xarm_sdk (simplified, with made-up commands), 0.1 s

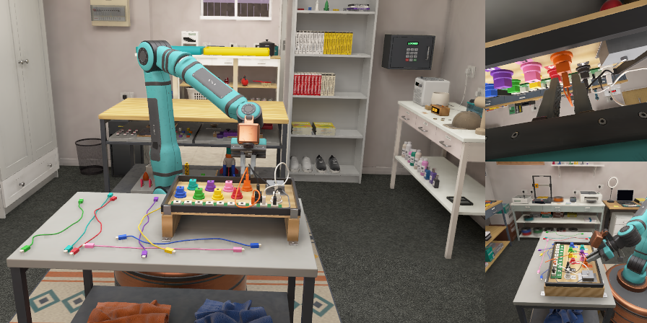R 368 478 120, 73 30 -62, -38 92 0, 18. Camera 1610 1023 568, -87 -39 -29, -42 91 2
arm.set_servo_cartesian([367.7, 477.8, 120.3, 179.9, 52.0, -157.7])
arm.set_gripper_position(136)

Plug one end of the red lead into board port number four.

arm.set_servo_cartesian([361.1, 478.3, 157.0, 179.8, 52.0, -157.8])
